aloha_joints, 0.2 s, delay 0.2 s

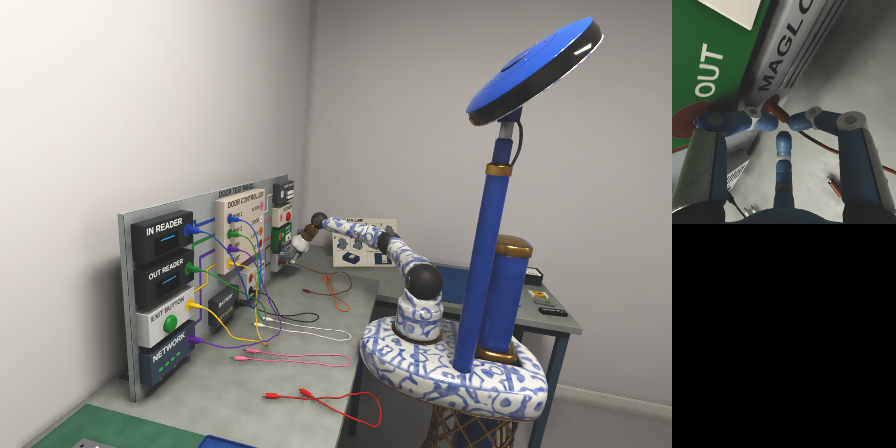R joints 74 88 96 66 94 -62 -8, 646 -394 98, 57 -1 -82, -82 2 -57, 13, tips 0 -16 132, 13 7 132, -12 7 132. Torso joints 573. Base. Camera 138 1055 663, 19 -95 -24, -97 -22 8
[1.285, 1.536, 1.679, 1.147, 1.639, -1.083, -0.133, 0.09, 0.000, -0.016, 0.132, 0.013, 0.007, 0.132, -0.012, 0.007, 0.132, 0.573, 0.000, 0.000, 0.000]

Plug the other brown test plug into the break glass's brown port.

[1.468, 1.495, 1.719, 1.419, 1.621, -1.134, 0.014, 0.17, 0.000, -0.020, 0.133, 0.017, 0.010, 0.132, -0.018, 0.010, 0.132, 0.574, 0.000, 0.000, -0.001]
